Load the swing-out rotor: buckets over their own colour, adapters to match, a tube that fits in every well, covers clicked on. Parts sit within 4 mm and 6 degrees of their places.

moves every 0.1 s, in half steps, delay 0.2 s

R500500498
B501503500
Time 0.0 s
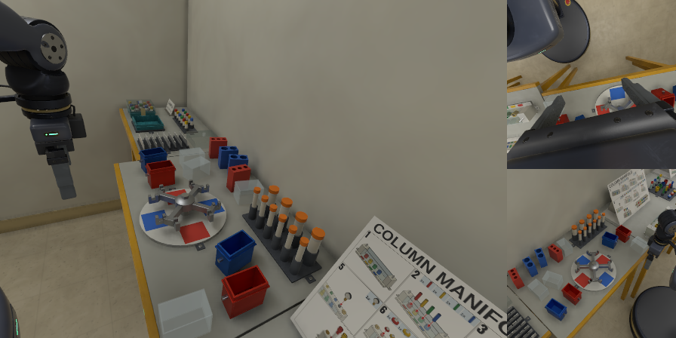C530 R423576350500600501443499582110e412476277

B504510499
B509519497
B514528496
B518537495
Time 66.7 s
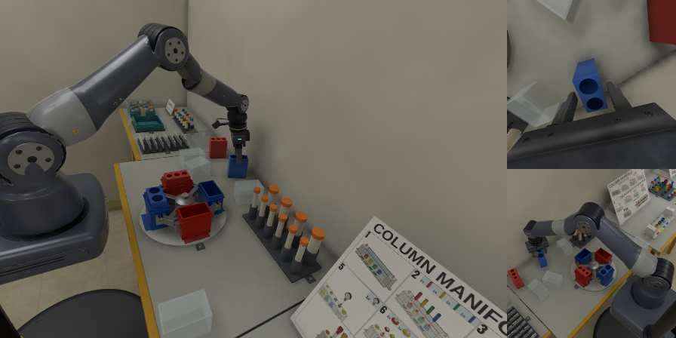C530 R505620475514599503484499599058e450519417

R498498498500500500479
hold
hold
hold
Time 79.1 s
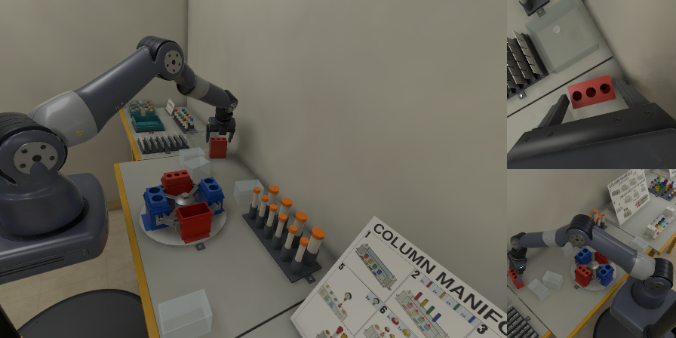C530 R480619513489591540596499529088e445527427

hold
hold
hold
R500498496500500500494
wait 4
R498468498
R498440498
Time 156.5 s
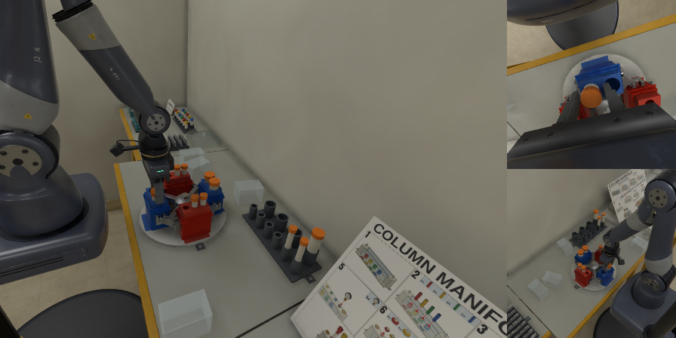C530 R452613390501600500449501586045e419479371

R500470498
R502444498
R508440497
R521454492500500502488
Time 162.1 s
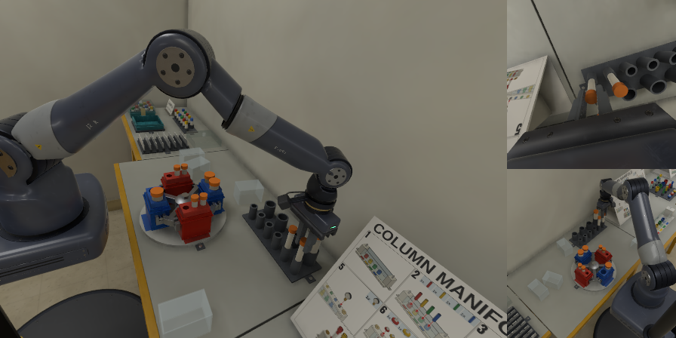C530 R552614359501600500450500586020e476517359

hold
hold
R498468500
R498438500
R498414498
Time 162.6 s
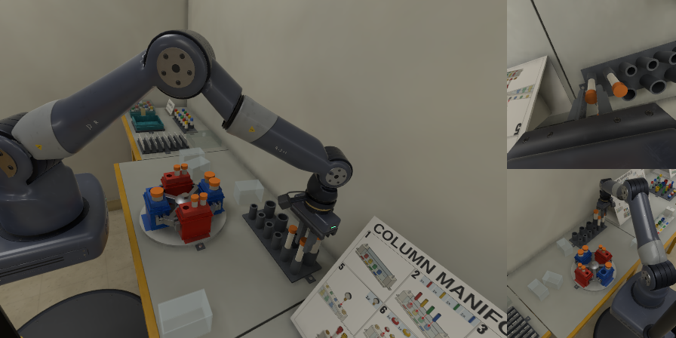C530 R552614359501600500450500586020e476517359

R494412499
R477428506
R455448514
R426460521
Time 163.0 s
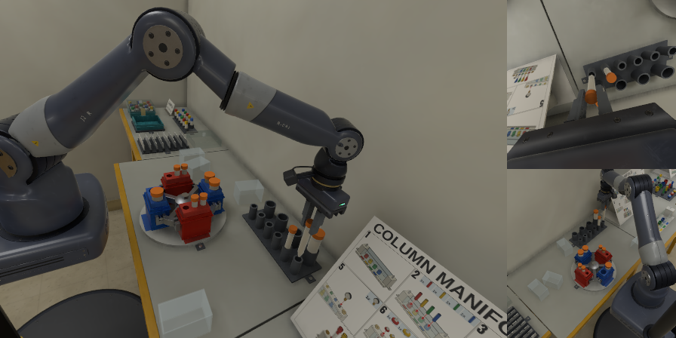C530 R550595360501600500450500586020e469509359

R407460528
R399462531
R397462531
R397462529
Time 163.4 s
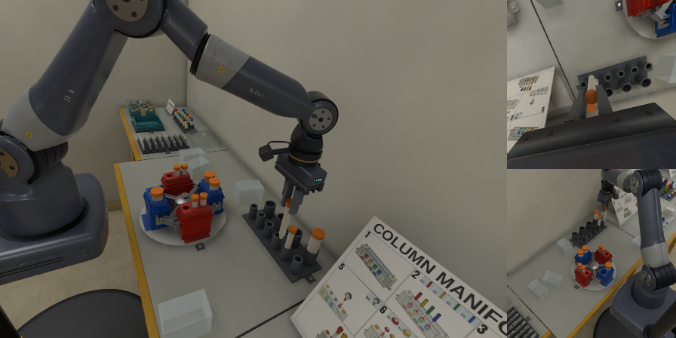C530 R535588365501600500450500586020e459498361

R397462531
R401462531
R401464529
R399464529
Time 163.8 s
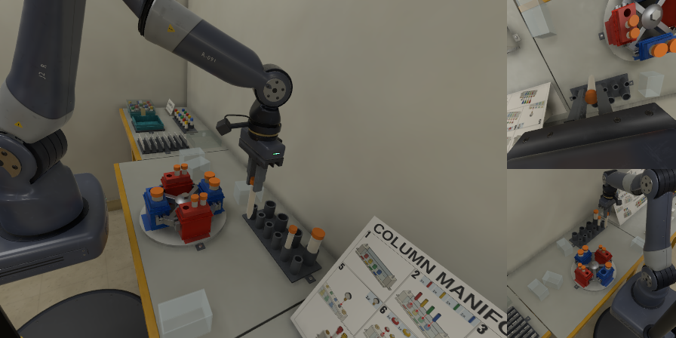C530 R510579372501600500450501586020e434483363

R397466531
R397468531
R401474529
R411482526
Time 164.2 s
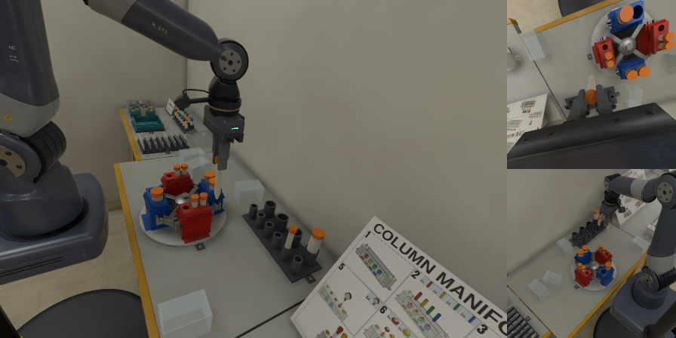C530 R488572379501600500450501586020e413477362

R428496521
R459532512
R486564505
R500574500
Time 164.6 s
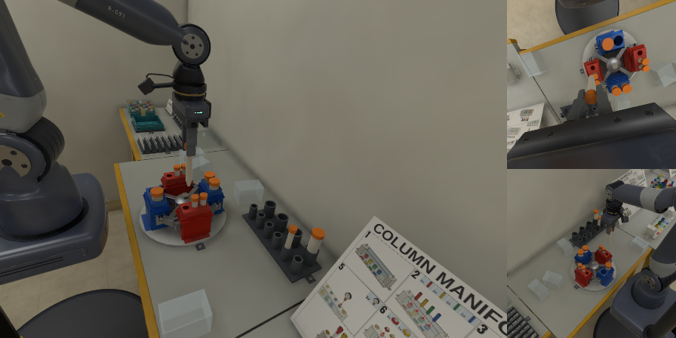C530 R473572383501600500450500586020e401476359

R502562500
R500542500
R500524498
R500508498
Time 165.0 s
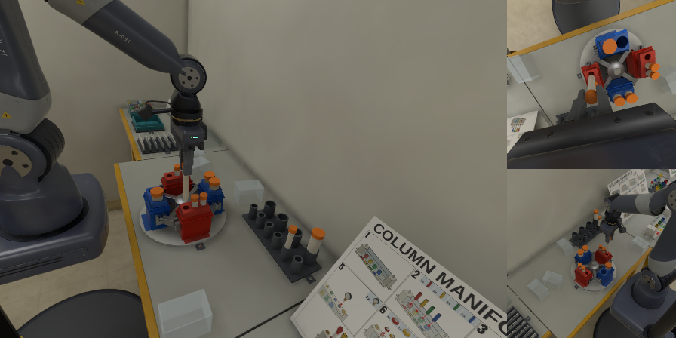C530 R473586384501600500450500586020e409476362

hold
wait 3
R502500498
hold
hold
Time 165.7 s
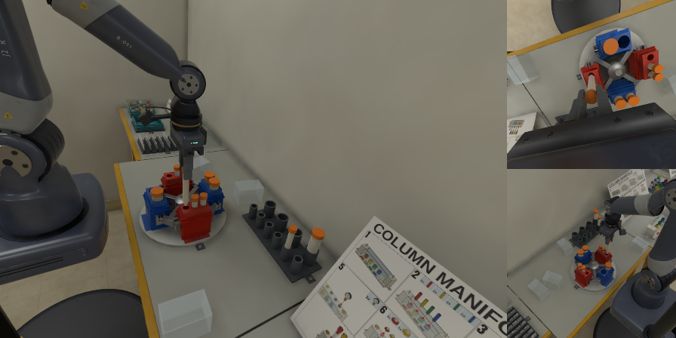C530 R473587383501600500450500586020e410476362

hold
R502504500
R502508500
R500510500500498500500
R498514500
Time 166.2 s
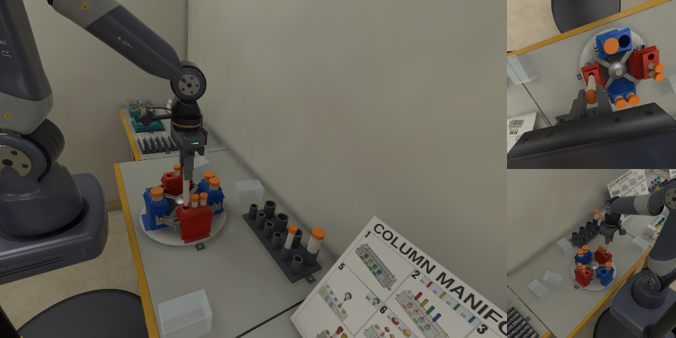C530 R473588383501600500450500586020e411476362

R500524500
R500534500
R500552498
R500566498
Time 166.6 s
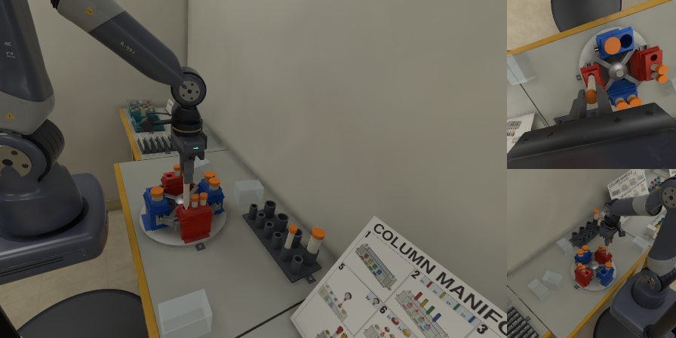C530 R473592384501600500449500586020e415477364

R500568500
R498560500
R498542498
R500526498
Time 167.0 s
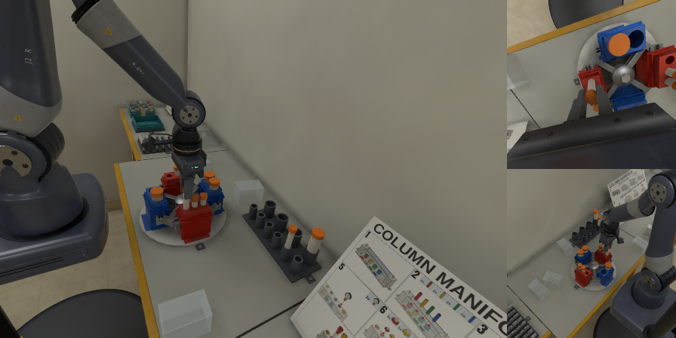C530 R473606384500600500449500586020e426480368

R500512500
R498506500
hold
hold
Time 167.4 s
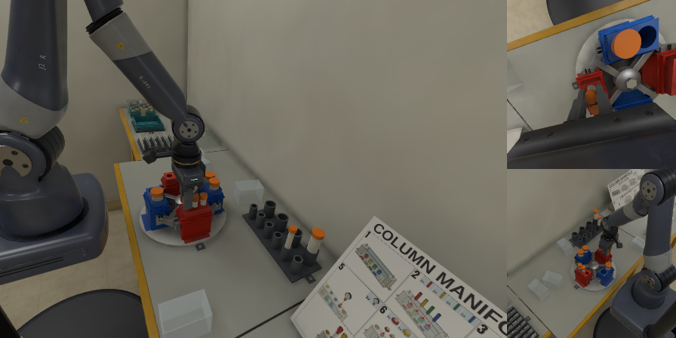C530 R473611384501600500449500586020e430482369

hold
R500500498500500500513
hold
hold
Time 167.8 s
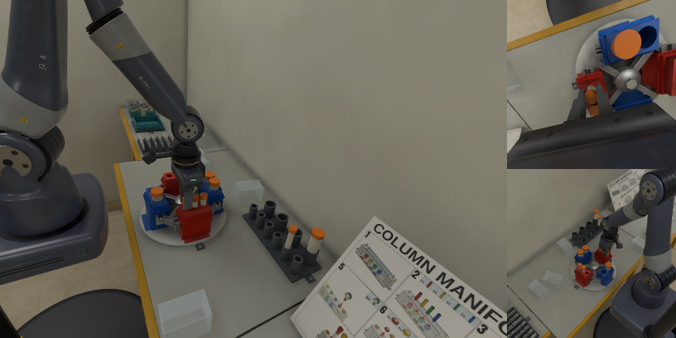C530 R473611384501600500449500586020e430482369

hold
hold
hold
R500470500
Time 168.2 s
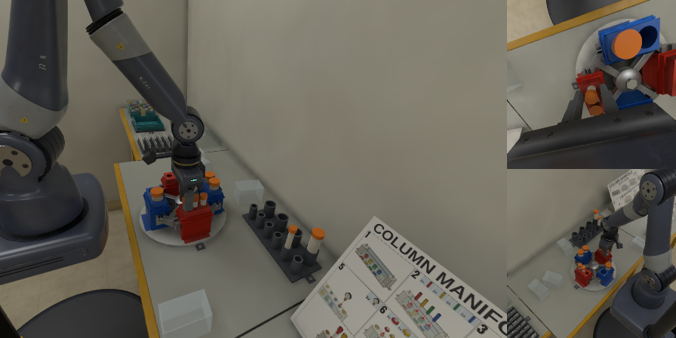C530 R473611383501600500449500586033e430482369

R500444500500502500500
R506446499500506500500
R516464497500512500513
R531482495502518498500
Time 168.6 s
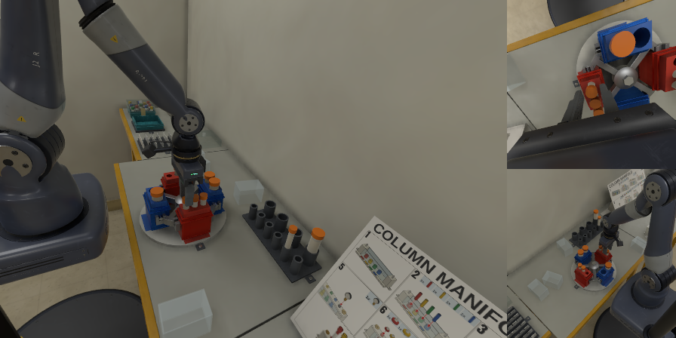C530 R473604384501600500450500587033e422479366

R547490492502524496500
R569498488502528496500
R594500485500530496500
R608502484500530496500
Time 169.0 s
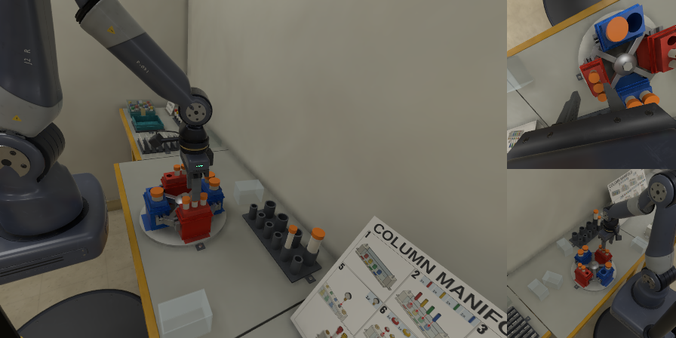C530 R481600382503600501463500593046e426480366

R608504484500530496500
R610504482500532496500
R612506480501532494500
R614506480501532494500
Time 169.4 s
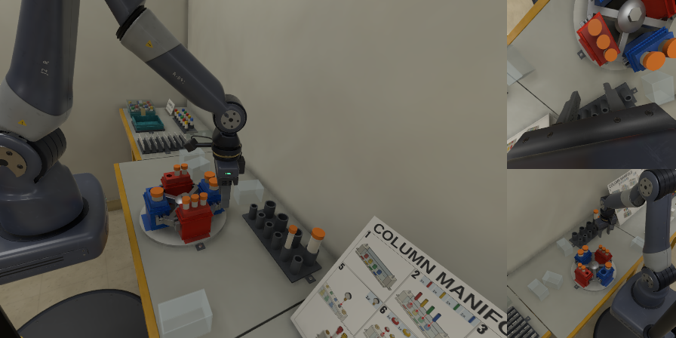C530 R504601379505600501486500599046e442487366

R612506482501532494500
R612508482501532494500
R612508480498532496500
R610508480498530496500
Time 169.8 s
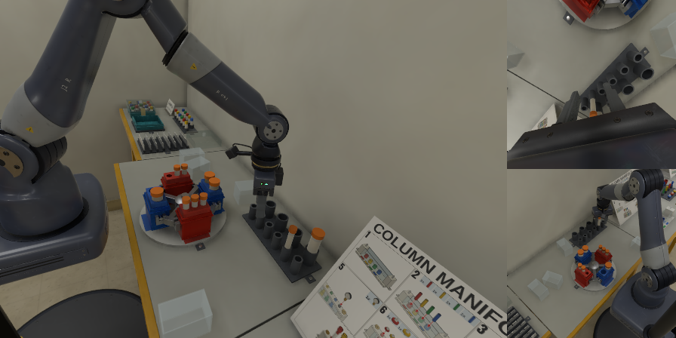C530 R529602375509600500510499599046e457497366

R610510482499530494500
R590510486499528494500
R567508488498524496500
R549506490498522496500
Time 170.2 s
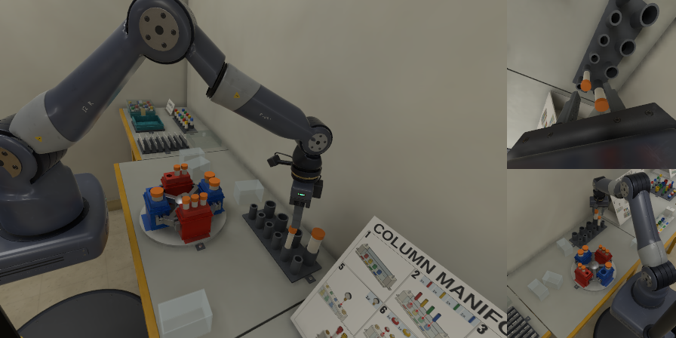C530 R550604371510599497530499595046e469508365

R533506493500520496500
R518504496500514496500
R508504499500508498500
R504502500
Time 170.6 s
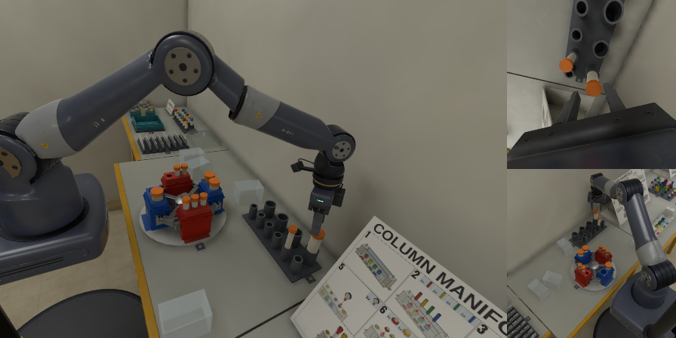C530 R563606369512599495547499588046e476519365

hold
hold
hold
hold
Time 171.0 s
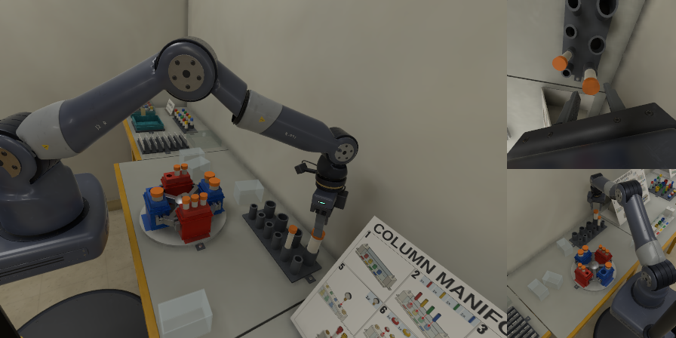C530 R564607369513599494549499587046e477520365

hold
R496498500
hold
R496496500
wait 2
R498512500498502500500
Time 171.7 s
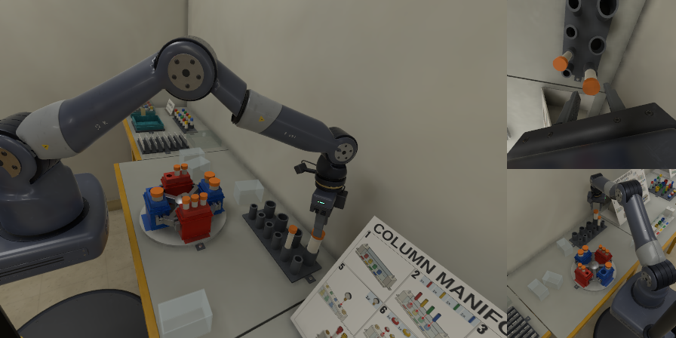C530 R563607369513599494549499587046e477520365

R498524500
R498532500
R498530498
R498522498
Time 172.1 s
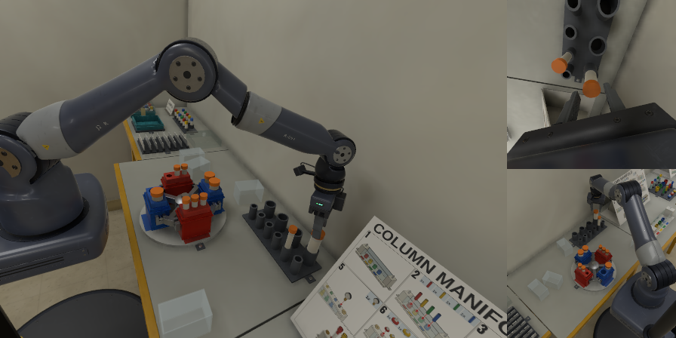C530 R563610369512599493550500587046e478522366

R498512500
R498504500
hold
hold
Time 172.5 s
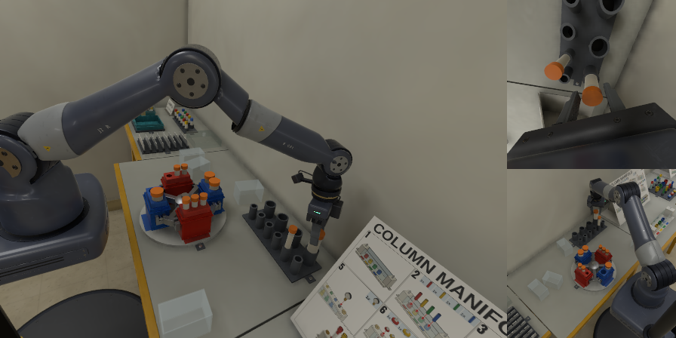C530 R563615369513599493550499587046e479523366

R498498500500500500482
hold
hold
hold
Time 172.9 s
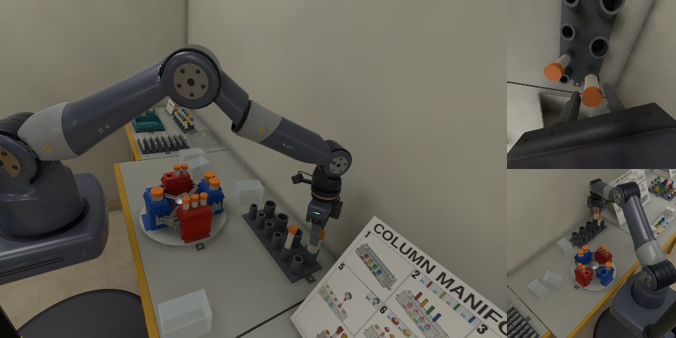C530 R563615369512599493550500587040e479523366

hold
R498498500500500498494
hold
R498498500500500500500
hold
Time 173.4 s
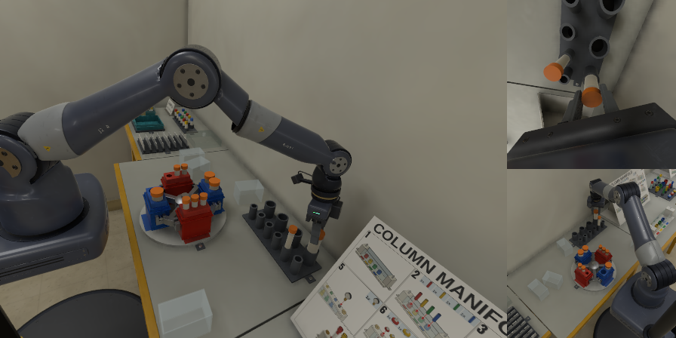C530 R563615369513599493550499587033e478523366

hold
R498470498
R498438498
R498408500
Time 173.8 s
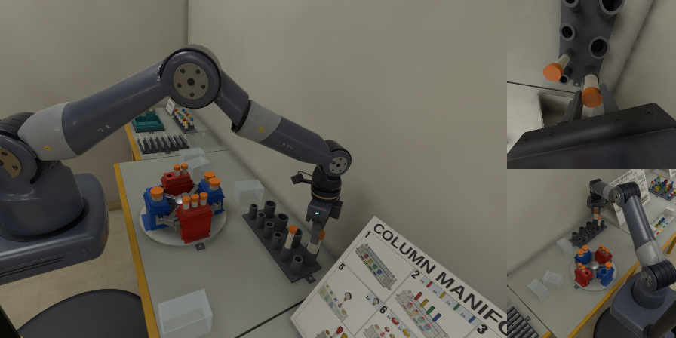C530 R563615369513599493550500587033e478522366

R498398500
R500394500
R498400500
R484428503
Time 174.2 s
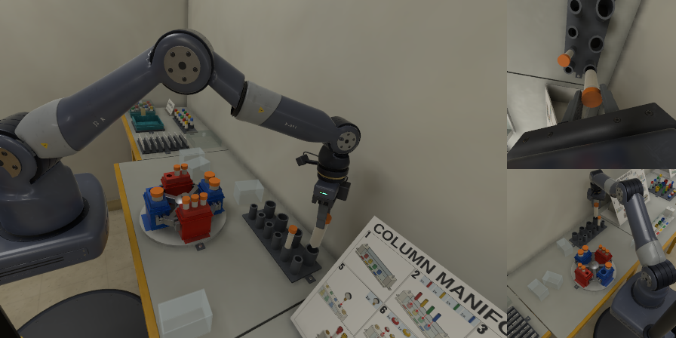C530 R563598369513599493550499587033e475516366

R463454509
R432474516
R408480522
R395484525
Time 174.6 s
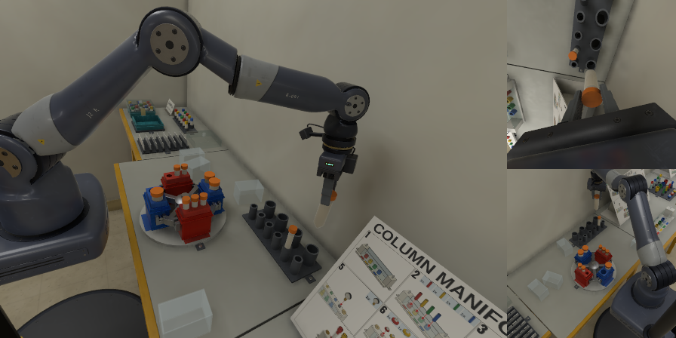C530 R558582371513599493550499587033e466505366

R391486526
R391488526
R393488526
R393488526
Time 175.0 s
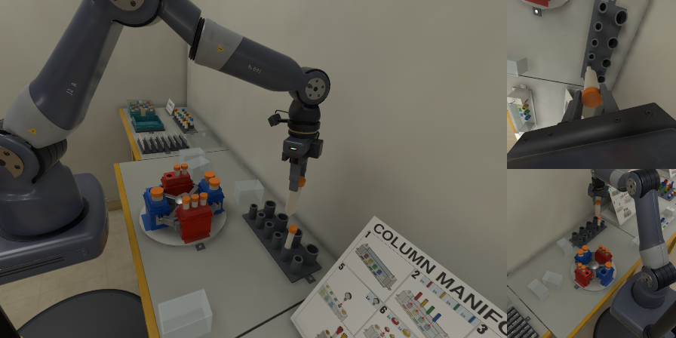C530 R536579376513599493550499587033e448490367

R393488526
R393490524
R393490524500500502500
R395490525
